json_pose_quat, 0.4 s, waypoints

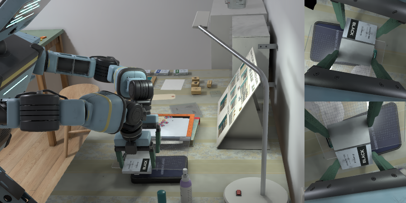R 564 -34 63, 3 16 -99, 100 1 3, 96. L 564 55 67, 2 -38 -93, -100 -1 -2, 98. Base. Camera 875 -1213 808, -19 90 -40, 98 17 -7
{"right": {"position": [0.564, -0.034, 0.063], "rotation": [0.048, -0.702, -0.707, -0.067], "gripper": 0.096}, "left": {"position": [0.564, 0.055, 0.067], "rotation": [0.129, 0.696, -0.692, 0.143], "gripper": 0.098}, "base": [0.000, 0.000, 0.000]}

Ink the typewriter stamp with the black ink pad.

{"right": {"position": [0.558, -0.034, 0.085], "rotation": [0.059, -0.702, -0.706, -0.066], "gripper": 0.080}, "left": {"position": [0.558, 0.054, 0.090], "rotation": [0.131, 0.697, -0.692, 0.137], "gripper": 0.080}}
